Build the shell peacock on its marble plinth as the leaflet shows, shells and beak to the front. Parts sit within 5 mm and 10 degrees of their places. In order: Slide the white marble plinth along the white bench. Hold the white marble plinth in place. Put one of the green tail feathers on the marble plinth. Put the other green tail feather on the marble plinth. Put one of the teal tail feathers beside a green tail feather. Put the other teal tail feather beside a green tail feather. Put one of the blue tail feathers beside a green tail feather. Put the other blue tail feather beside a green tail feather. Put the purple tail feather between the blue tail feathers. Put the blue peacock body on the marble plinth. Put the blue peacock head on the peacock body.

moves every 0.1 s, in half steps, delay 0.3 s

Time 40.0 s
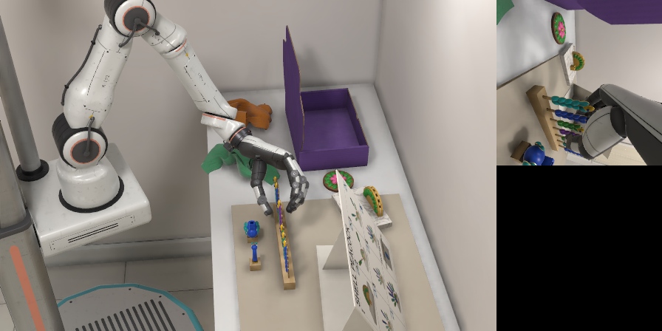C540 R510832604509557418600496508035t530540677i530590678m506602678r483603672l461606655e426702630

Rt500504500i499490498
Rt501509498i499491498
Rt501515496i499489497
Rt501517495i499486495
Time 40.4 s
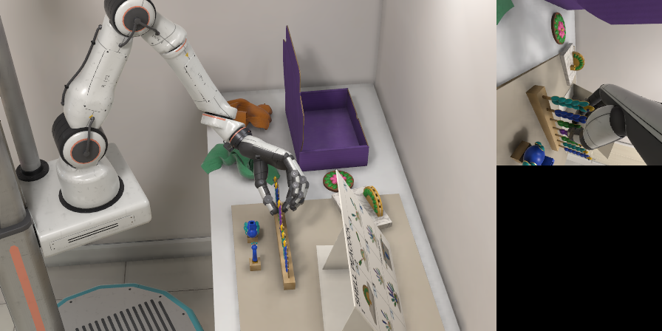C540 R510832604509557418600496508018t529551678i530578676m506602678r483603672l461606655e426702630

Rt501516494i499485493
Rt502516494
hold
hold
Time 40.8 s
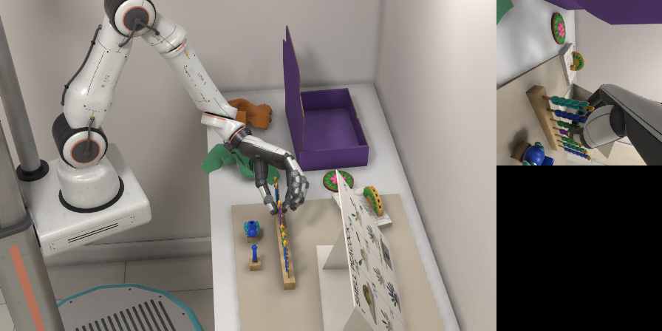C540 R510832604509557418600496508016t529552678i530577677m506602678r483603672l461606655e426701630

hold
R499494498
R500488500
R500480500
R499472498
R499464498
